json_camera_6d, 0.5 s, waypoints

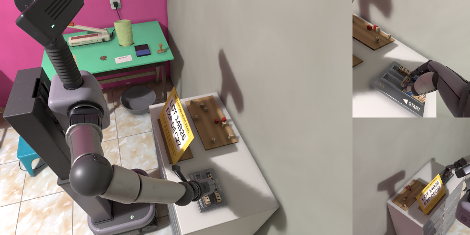R 101 255 873, -5 32 95, 97 -20 11, 4, tips 13 28 104, 14 52 105, 6 38 53, -8 36 47. Base. Camera 899, -2 -65 -76
{"arm": {"position": [0.101, 0.255, 0.873], "rotation": [-0.220, -0.928, 0.301, 0.974, -0.195, 0.112], "gripper": 0.004, "thumb": [0.013, 0.028, 0.104], "index": [0.014, 0.052, 0.105], "middle": [0.006, 0.038, 0.053], "ring": [-0.008, 0.036, 0.047]}, "base": [0.000, 0.000, 0.000]}

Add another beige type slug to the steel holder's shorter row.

{"arm": {"position": [0.101, 0.269, 0.889], "rotation": [-0.217, -0.927, 0.305, 0.976, -0.194, 0.104], "gripper": 0.000, "thumb": [0.014, 0.037, 0.102], "index": [0.014, 0.044, 0.103], "middle": [0.006, 0.038, 0.053], "ring": [-0.008, 0.037, 0.047]}, "base": [0.000, 0.000, 0.000]}
